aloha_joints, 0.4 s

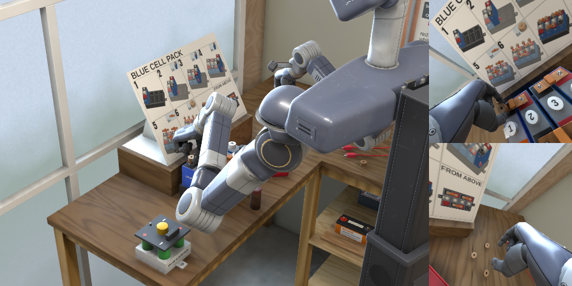R joints 25 44 -25 79 7 -83 18, 624 -296 172, 0 0 -100, 96 -29 0, 16, tips 15 25 124, 16 69 125, 7 43 74, -10 40 66, -21 39 60. L joints 27 41 -61 97 7 -93 54, 539 133 144, 0 0 -100, -96 -29 0, 6, tips 12 -32 123, 19 -61 126, 7 -45 70, -10 -42 62, -22 -41 56. Torso joints 631. Base. Camera -666 954 1085, 68 -51 -52, -60 -80 1
[0.476, 0.711, -1.064, 1.686, 0.118, -1.624, 0.937, 0.06, 0.012, -0.032, 0.123, 0.019, -0.061, 0.126, 0.007, -0.045, 0.070, -0.010, -0.042, 0.062, -0.022, -0.041, 0.056, 0.433, 0.760, -0.441, 1.379, 0.123, -1.445, 0.314, 0.17, 0.015, 0.025, 0.124, 0.016, 0.069, 0.125, 0.007, 0.043, 0.074, -0.010, 0.040, 0.066, -0.021, 0.039, 0.060, 0.631, 0.000, 0.000, 0.000]

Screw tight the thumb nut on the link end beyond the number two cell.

[0.477, 0.711, -1.064, 1.686, 0.118, -1.624, 0.936, 0.00, 0.010, -0.049, 0.121, 0.021, -0.045, 0.121, 0.007, -0.045, 0.069, -0.010, -0.042, 0.062, -0.022, -0.041, 0.056, 0.433, 0.760, -0.441, 1.379, 0.124, -1.445, 0.314, 0.17, 0.015, 0.025, 0.124, 0.016, 0.068, 0.125, 0.007, 0.043, 0.074, -0.010, 0.040, 0.066, -0.021, 0.039, 0.060, 0.631, 0.000, 0.000, 0.000]
